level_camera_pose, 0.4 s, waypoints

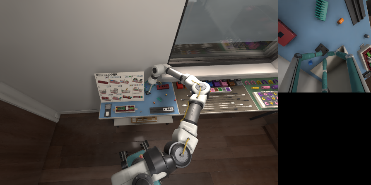R 76 976 571, -25 96 -12, -86 -28 -42, 20, tips 0 -16 199, 14 8 199, -14 8 199. Base. Head -22 60. Camera 1010, 0 87 49, 100 0 0
R519744393475596488414472458020t500500500i500500500m500500500 B500500500 E500500

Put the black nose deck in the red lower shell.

R518749392475596488413472459020
